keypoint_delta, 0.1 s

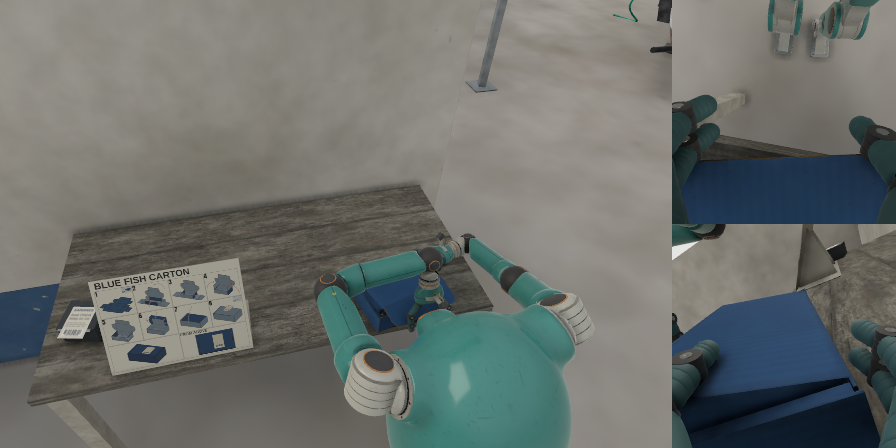R 297 1142 999, -88 0 -47, -43 37 82, 98, tips 0 -58 145, 12 57 147, -12 58 146. L 304 1137 763, 11 97 -23, -93 1 -37, 99, tips 0 59 145, 12 -57 147, -12 -57 146. Base. Camera 1236, 1 69 73, 100 -2 0

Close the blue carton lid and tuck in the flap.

R503501501490497506498501520t500499500i500500500m500500500 L488500508488499505501501494t500501500i500500500m500500500
